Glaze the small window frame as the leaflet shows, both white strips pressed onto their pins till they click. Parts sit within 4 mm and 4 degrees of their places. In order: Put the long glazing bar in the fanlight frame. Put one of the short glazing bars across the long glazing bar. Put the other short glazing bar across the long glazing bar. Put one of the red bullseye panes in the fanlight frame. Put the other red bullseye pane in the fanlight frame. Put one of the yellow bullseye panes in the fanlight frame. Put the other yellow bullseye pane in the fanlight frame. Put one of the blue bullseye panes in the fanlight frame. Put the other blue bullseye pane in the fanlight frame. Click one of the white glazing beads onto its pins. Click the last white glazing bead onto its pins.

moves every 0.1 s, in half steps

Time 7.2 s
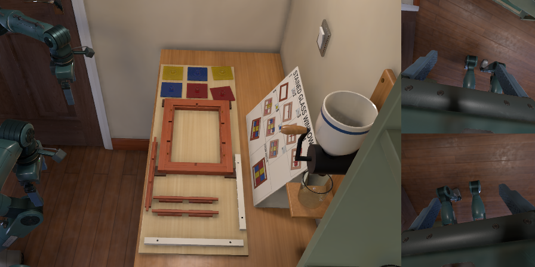C548 R399726407500600501518501402110e381684335 L399726503500600499517500402110e336682542

hold
B502501499
B508504498
B516509496
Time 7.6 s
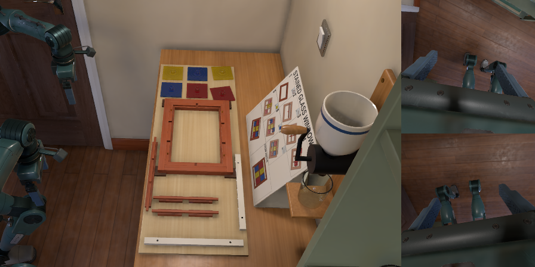C548 R400725407500600501517501402110e382684336 L400726504500600500517500401110e337682543

B524514494
B532518492
B539521490
B545524489
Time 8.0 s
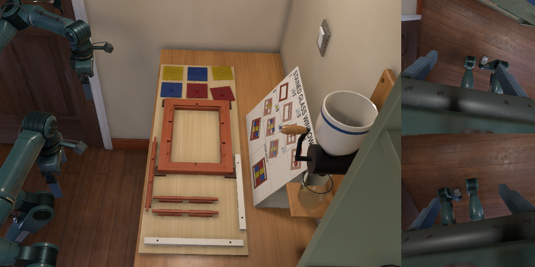C548 R411726414500600501515501401110e391684343 L413726510500600500515500401110e351682551

B550527487
B555529486
B558531485
B561533485
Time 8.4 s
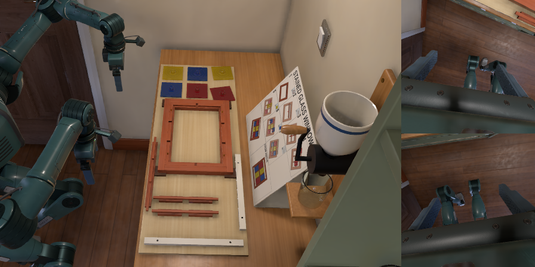C548 R434726427500600501511501401110e408684355 L441726523499600500510500401110e377682565

B562534484
B563534484
B562533484
B561532485
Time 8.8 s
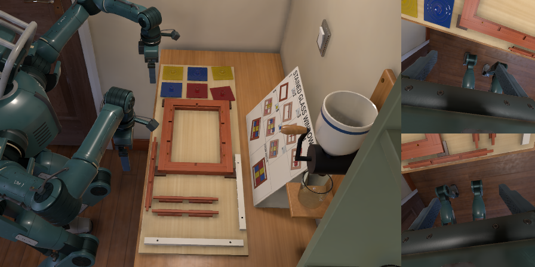C548 R455726437500600501506501400110e429684368 L466726533499600499506499400110e408682579

B558531485
B554529486
B549527487
B544524489
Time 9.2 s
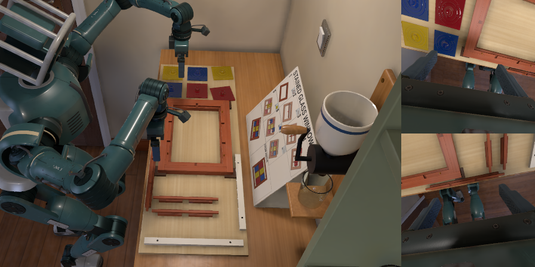C548 R477726447500600501502501400110e447684379 L492726542499600499502499400110e435682591

B537520491
B530516493
B523512494
B515508496
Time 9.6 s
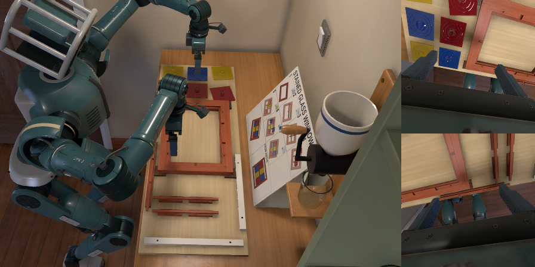C548 R490726452500600500500500400110e458684385 L506726547499600499500499400110e451682597

B507504498
hold
hold
hold
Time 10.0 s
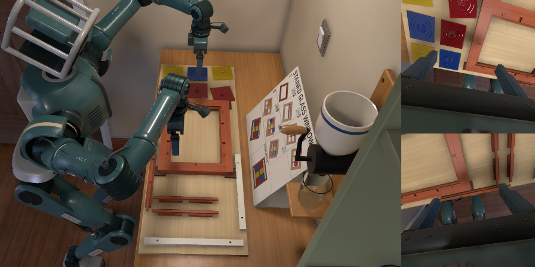C548 R491726453500600501500501400110e460684386 L508726548499600500499500400110e453682597

hold
R500500500500506500460 L500500500500500500460
R497500499500514500460 L501500502500500500460
R496502500500524500460 L500502504500500500460
R491502500500532500460 L498504505500500500460
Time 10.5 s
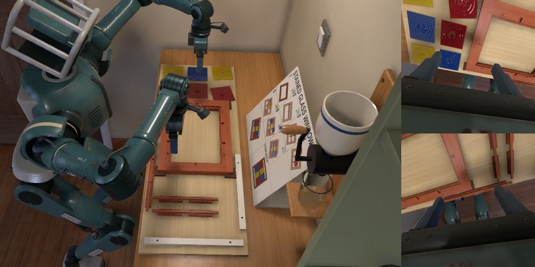C548 R491726453500600501490501401091e459683385 L508726548499600499499499400090e453682598

R489506501500536500460 L499508507500500500460
R487512500500538500460 L500512509500500500460
R484518500500538500460 L500518509500500500460
R482524501500538500460 L499522512
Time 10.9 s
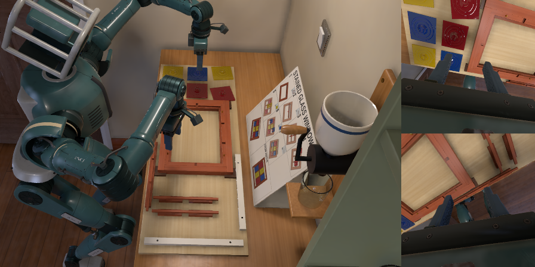C548 R488728453501600500463501407055e458683384 L508729550500600499499499400054e452684599

R480530502500538500461e492496493 L499528514
R478534501500538500500 L500534516
R473536501500538500500 L500540516
R472540499500538500500 L499542519
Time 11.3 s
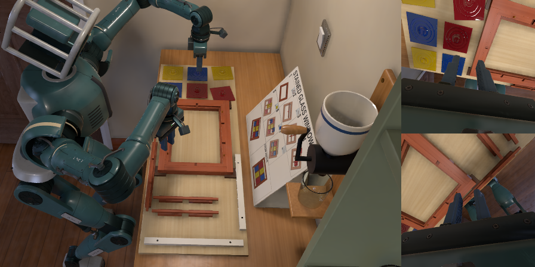C548 R483735453501600500439501421019e457683383 L508736553499600499499499400032e451687602

R470544500500538500500 L500544521
R469544501501538502500 L500544521
R471544502501538502500 L500544521
R473544501500538500500 L501544518e492514511
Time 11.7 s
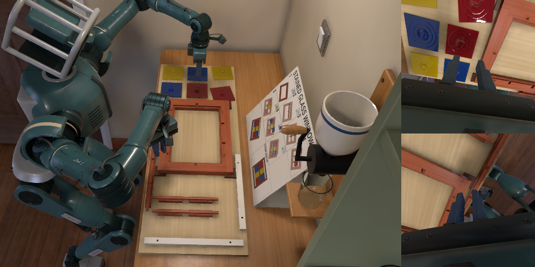C548 R477743453500600501421500438016e457685381 L508744557499600499499499400032e450692605

R476542502500538500500 L500544516e493510508
R479542500500538500500 L499542514
R481542499500538500500e503502501 L500542513
R484538500500538500500 L501540511
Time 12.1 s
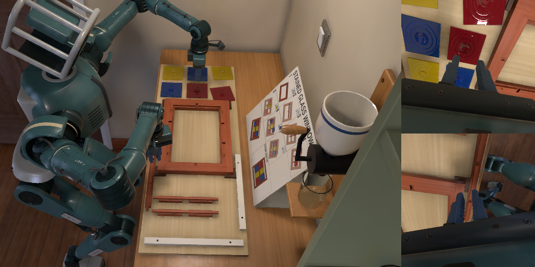C548 R472754453500600500406500466016e457686381 L508754561499600499499499400032e449695607

R487534500500538500500 L499536507
R489530501500536500500 L499530507
R491522500500532500500 L499524507
R494518501500528500500 L500518504
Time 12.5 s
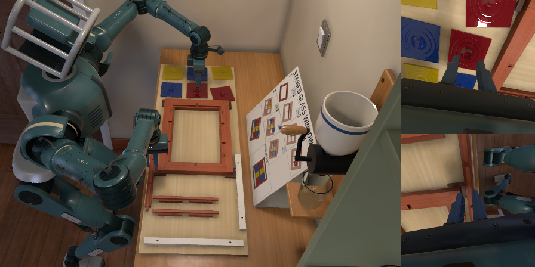C548 R470760453500600500400500492016e458687381 L508761562499600499499499400032e449697608

R496512500500518500500 L501512502
R500508500 L500508500
R500504500
R500504500 L500504500
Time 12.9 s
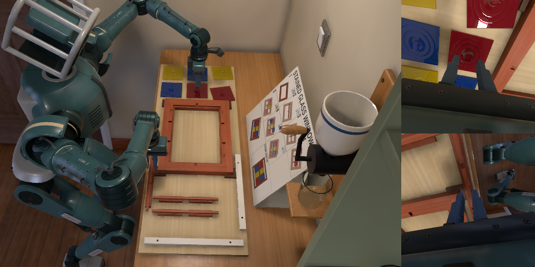C548 R469762454500600500400500500016e459688382 L508763562500600499499499400032e449698608

hold
hold
hold
R500514500
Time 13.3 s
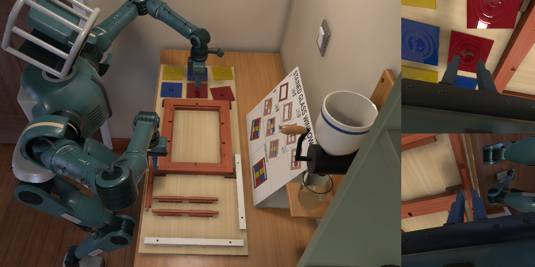C548 R469762454500600500400500500016e459688382 L508763562500600499499499400032e449698608

R500526500502502499500
R500530500
R500528500e506508503
R500522500e506504506
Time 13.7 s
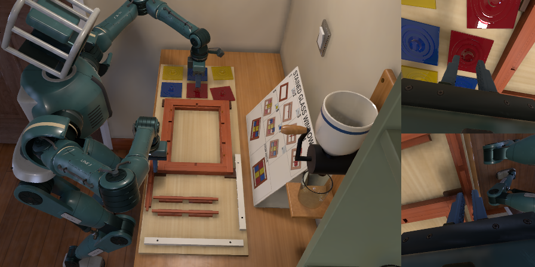C548 R469768454500600501400500501016e461691382 L508763562500600499499499400032e449698608

R500514500
hold
hold
R500500500
hold
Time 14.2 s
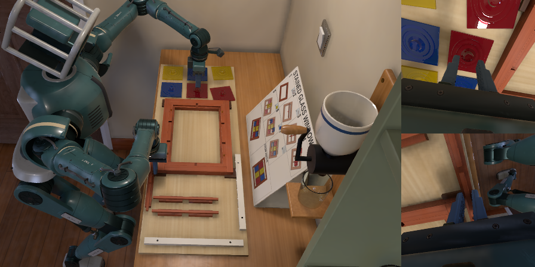C548 R469770454501600501400501501016e461691382 L508763562500600499499499400032e449698608

R500500500500500500485
hold
hold
hold
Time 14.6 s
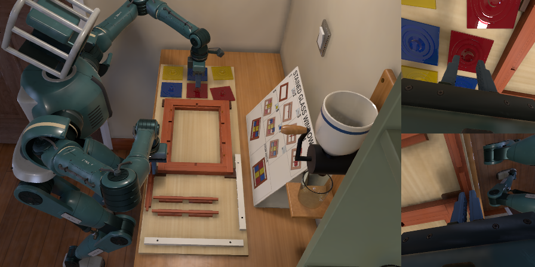C548 R469770454501600501400501501007e461691382 L508763562500600499499499400032e449698608

R500498500
R500484500
R500466500
R504444503
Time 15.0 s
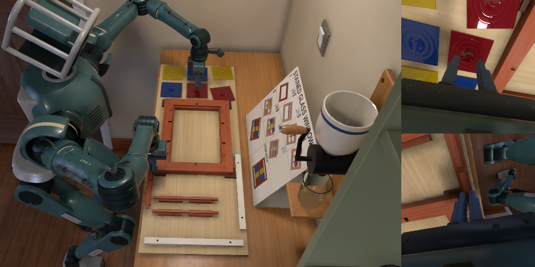C548 R469765454501600501400501501007e460690382 L508763562500600499499499400032e449698608

R509434509
R523448526
R537474544e526476548
R554492562
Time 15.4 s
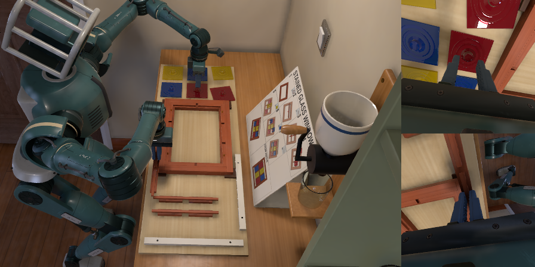C548 R475756460500600501400500501007e461685386 L508763562500600499499499400032e449698608

R563498575
R568500579
R569500581
R571500580
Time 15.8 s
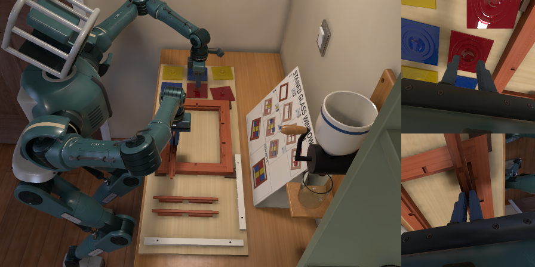C548 R490756477500600501400500501007e471685403 L508763562500600500499500400032e449698608

R569500581
R568500579
R566502576
R556514561
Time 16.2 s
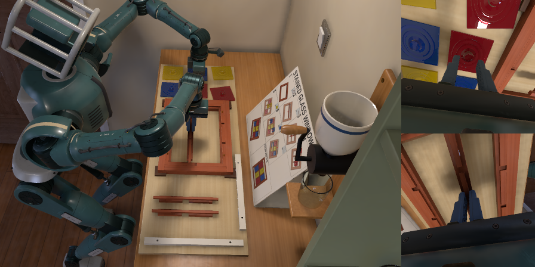C548 R502756491500600501400500501007e477689422 L508763562500600500499500400032e449698608

R541524546
R523528526
R510526510
R504518503
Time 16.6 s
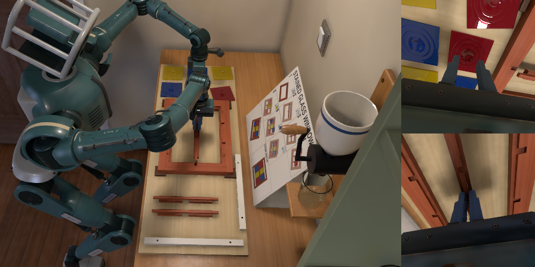C548 R508762498500600501400500501007e479693429 L508763562500600499499499400032e449698608

R502510499
hold
hold
hold
R502508499e499496503
